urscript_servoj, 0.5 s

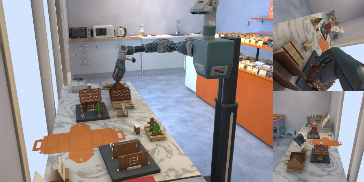R joints 78 73 -81 85 129 -64 -105, 556 -325 182, 45 10 -89, -12 99 5, 18, tips 14 30 125, 21 64 126, 4 63 125, -13 64 121, -28 66 110. Torso joints 747. Base. Camera 786 1421 630, -19 -94 -29, -98 21 -2
servoj([1.3671, 1.2772, -1.4186, 1.4772, 2.2530, -1.1105, -1.8411])
rq_move(207)
set_thumb([0.014, 0.030, 0.125])
set_index([0.021, 0.064, 0.126])
set_middle([0.004, 0.063, 0.125])
set_ring([-0.013, 0.064, 0.121])
set_little([-0.028, 0.066, 0.110])
set_torso([0.747])
set_base([0.000, 0.000, 0.0000])

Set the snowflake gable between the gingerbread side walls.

servoj([1.3514, 1.2930, -1.4115, 1.1176, 2.3883, -1.3295, -2.1050])
set_thumb([0.015, 0.030, 0.125])
set_little([-0.027, 0.066, 0.110])
set_base([0.000, 0.000, -0.0001])
